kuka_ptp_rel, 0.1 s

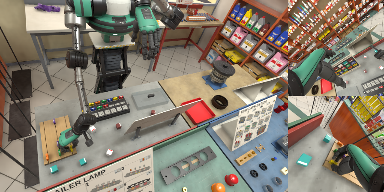R joints 42 14 -12 36 -20 -78 94, 547 -421 40, -1 0 -100, 0 -100 0, 15, tips 15 31 124, 24 62 125, 7 60 125, -10 40 66, -21 39 60. L joints 97 0 -59 76 52 -108 61, 490 -85 554, 0 0 -100, -100 0 0, 96, tips 15 12 123, 21 -106 124, 4 -106 125, -13 -107 122, -28 -104 102. Torso joints 441. Base. Camera 940 -365 871, -52 43 -74, 45 87 19

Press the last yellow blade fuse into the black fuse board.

R: PTP_REL {A1 0.31, A2 -0.15, A3 -0.08, A4 -0.78, A5 -0.10, A6 0.40, A7 0.23}
R: GRIP(7.6)
R: SET_thumb({thumb_x 0.0, thumb_y 1.3, thumb_z 0.0})
R: SET_index({index_x 0.0, index_y -1.4, index_z 0.0})
R: SET_middle({middle_x 0.0, middle_y -1.7, middle_z 0.0})
